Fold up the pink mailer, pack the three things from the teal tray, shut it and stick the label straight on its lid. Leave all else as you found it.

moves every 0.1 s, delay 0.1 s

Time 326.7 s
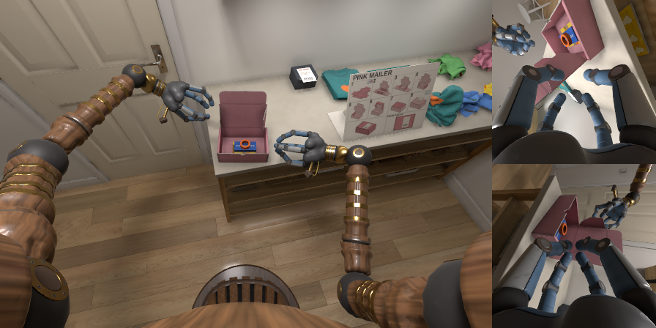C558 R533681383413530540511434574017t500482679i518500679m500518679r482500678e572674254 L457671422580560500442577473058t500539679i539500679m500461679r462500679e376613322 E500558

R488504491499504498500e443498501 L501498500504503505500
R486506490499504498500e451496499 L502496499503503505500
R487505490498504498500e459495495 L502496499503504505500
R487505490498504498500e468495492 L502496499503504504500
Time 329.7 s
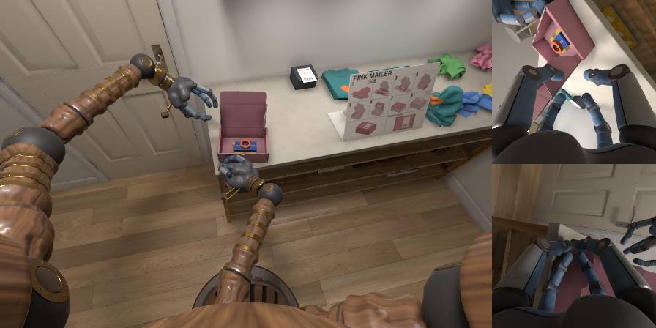C558 R479706375441544567532436570017t500482679i518500679m500518679r482500678e487647233 L460671423569572499428569488058t500539679i539500679m500461679r462500679e377607326 E500558

hold
hold
R501499502 L502499503
R502499504 L505499506
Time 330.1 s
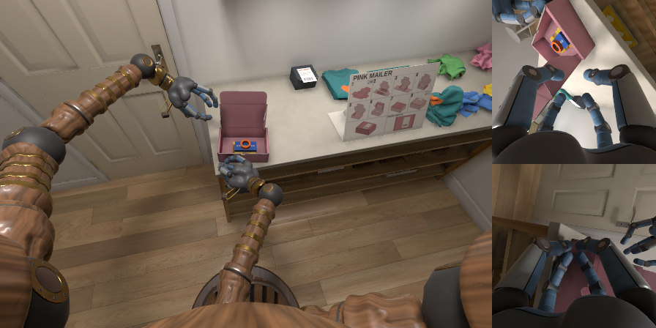C558 R479706375441544567532436570017t500482679i518500679m500518679r482500678e487647233 L460671424569572499428569488058t500539679i539500679m500461679r462500679e377607326 E500558

R502499505 L510499504
R502498505 L513499500e507498507
R502498505 L513499498e505498505
R502498504 L512499497
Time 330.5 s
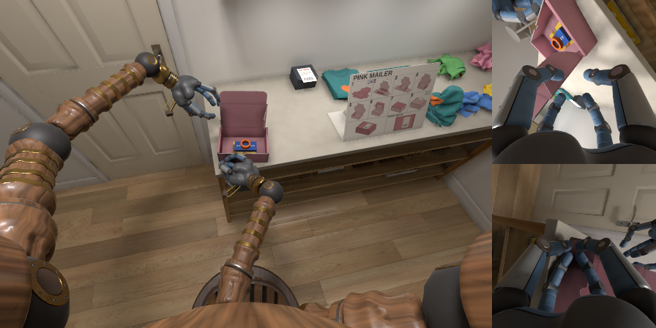C558 R480706378441544567532436570016t500482679i518500679m500517679r482500678e488648235 L464671425569572499428569488058t500539679i539500679m500461679r462500679e380607328 E500558

L512499493
R501499501 L510499488
L506500482
L502502477
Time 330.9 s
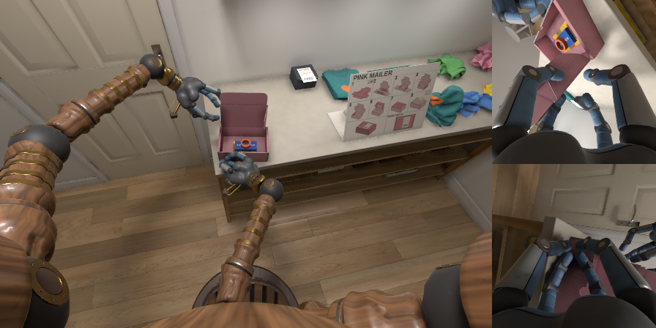C558 R480706379441544567532436570016t500482679i518500679m500517679r482500678e488649236 L468671422569572499428569488058t500539679i539500679m499462679r462500679e380607327 E500558

L501505476e488506487
L501508477e490506488
L501512478m502500501e492509488
Rm500501501 L501515479m503501500
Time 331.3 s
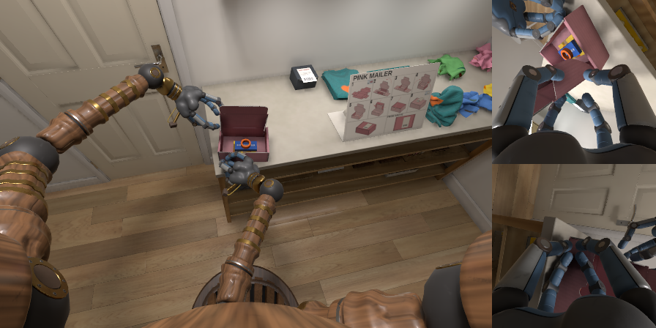C558 R480706379441544567532436570016t500482679i518500679m500517679r482500678e488649236 L469675412569572500429569488059t500539679i539500679m498460679r462500679e374610321 E500558

L501516482
L501517484m504502500
L501519486m503503499
Rm500501500 L500519488
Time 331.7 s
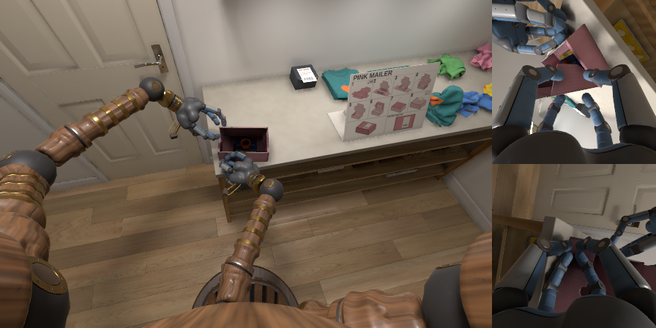C558 R480706379441544567532436570016t500482679i518500679m500517679r482500678e488649237 L469682405570572499429569488060t500539679i539500679m500459680r462500679e371615315 E500558

L500517490e501507496
L499514493m501504499
L498511495m500504499
Rm500502501 L499510495
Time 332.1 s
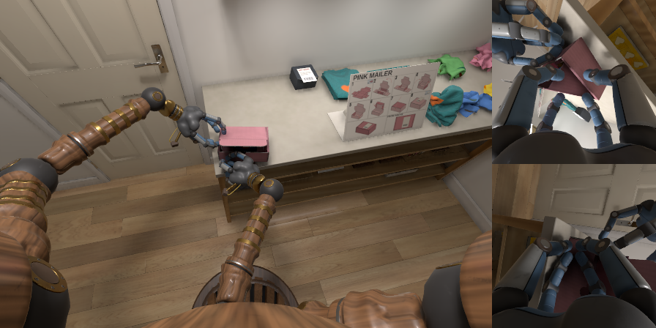C558 R480706380441544567532436570016t500482679i518500679m500517679r482500678e488649237 L468689402570572499429569488060t500539679i539500679m502459679r462500679e371619312 E500558

L499506497
Lm499505498
hold
Lm499505498
R501499497t500497500i503500500m500505501r497500501 Lm499505499
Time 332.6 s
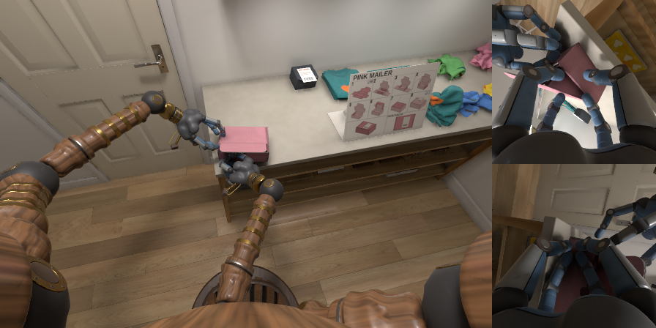C558 R480706379441544567533436570016t500482679i518500679m500518679r482500678e488649237 L467691401570572499429569488059t500539679i539500679m501461679r462500679e371621311 E500558

R505499489t500492500i508500500m500512500r491500501
R511499480t500487500i513500500m500515500r486500501e499497488 Lm499504499
R519498476500499499500t500484500i517500500m500516500r483500500e502499486
R526498476500498498500t500483500i518500500m500516500r482500500e508504489 Lm499503499
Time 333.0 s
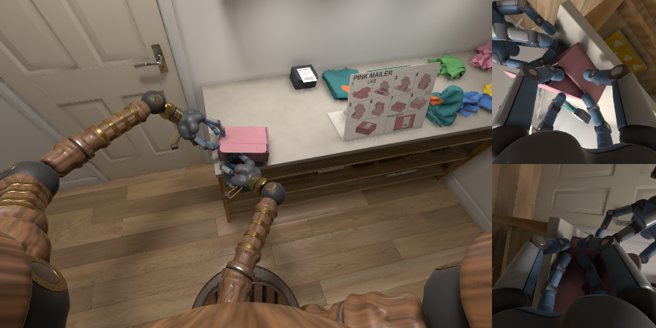C558 R482705375441544568533436570034t500474679i525500679m500527679r475500679e488648233 L467691401570572499429569488057t500539679i539500679m500462679r462500679e371621311 E500558

R539496483500495497500t500483500i519500500m500516500r482500500e518515499
R550494491500492496500t500483500i519500500m500517500r482500500e529525510
R556494495500490495500t500483500i518500500m500518500r482500500e538529516
R557493496500490495500t500486500i515500500m500516500r484500500e543529519 Lm500502499
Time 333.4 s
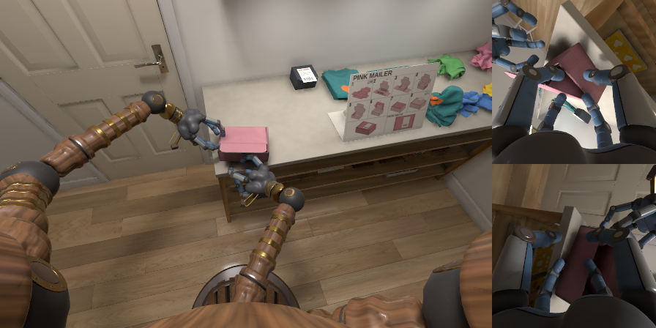C558 R498704368438547564525435572076t500452679i547500679m500547679r453500679e495653231 L468691401570572499429569488057t500539679i539500679m499462679r462500679e371621311 E500558

R557492496500490495500i510500500e546528520
R556491497500490495500t500496500e547526522
R548489503500490494500e548523527 Lm500501500
R540486509500489494500e554522527
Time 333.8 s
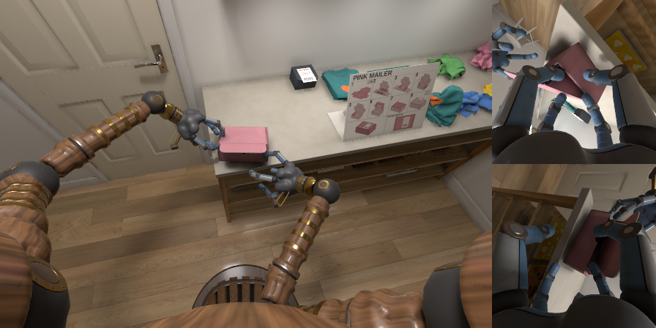C558 R521701366434552554509433574105t500438679i562500679m500562679r438500679e513665239 L467691401570572499429569488057t500539679i539500679m499462678r462500679e370621311 E500558

R532486512500489494500e561520524 Lm501501500
R521487514500491495500e558515518
R512487515500493496500e554510514
R509487514501493496500 Lm501501500
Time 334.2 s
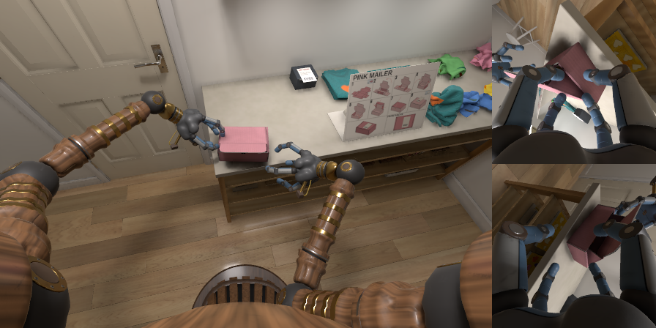C558 R535695371431559543491434575106t500437679i563500679m500563679r437500679e537673249 L467691401570572499429569488057t500539679i539500679m500462678r462500679e370621311 E500558

R509488514501494496500 Lm501500500
R509488514501494496500
R509488515501493496500e570496519
R508487517501493497500e565491525 Lm501500500
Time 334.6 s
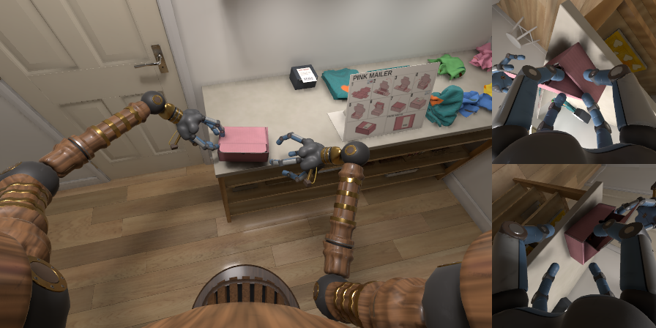C558 R538691377432564536478436573106t500437679i563500679m500563679r437500679e563675254 L467691401570572499429569488057t500539679i539500679m500462679r462500679e370621311 E500558

R507485518501493497500e553487530
R507485519501492497500e542485533
R507484520501491496500e535483537
R506482524501490495500e530479544
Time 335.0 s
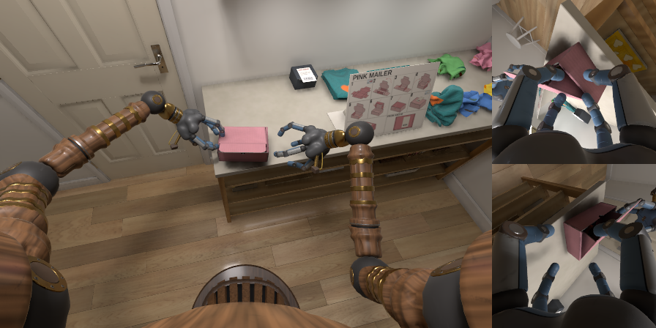C558 R541685385432568527466437570106t500437679i563500679m500563679r437500679e587670266 L467691401569572499429569488057t500539679i539500679m500462679r462500679e370621310 E500558

R505481529501489495500e524475550 Lm501499501
R500482532500488495500e519472554
R488485535500488494500
R477490535501488493500 Lm501500500
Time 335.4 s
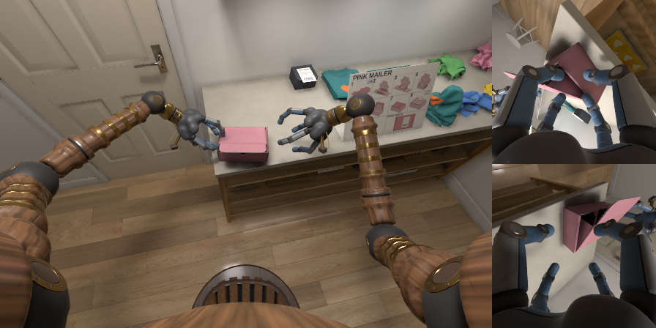C558 R543678397434573516449441563106t500437679i563500679m500563679r437500679e598659287 L467691401569572499428569488058t500539679i539500679m500461679r462500679e370621310 E500558

R470496532502490494500
R467500528501492495500
R466501526501493495500
R466501526501493495500 Lm500501499
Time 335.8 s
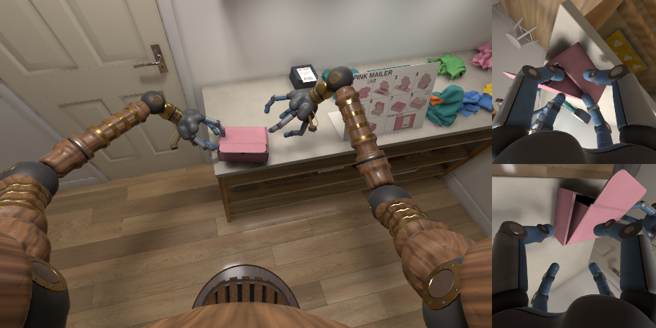C558 R531676411439579505434446553106t500437679i563500679m500563679r437500679e599645309 L467691401569572499429569488059t500539679i539500679m500460679r462500679e370621310 E500558

R467502527501493496500 Lm500502499
R467502527501493496500
R467502527501493496500
R467503525501494496500 Lm501503499
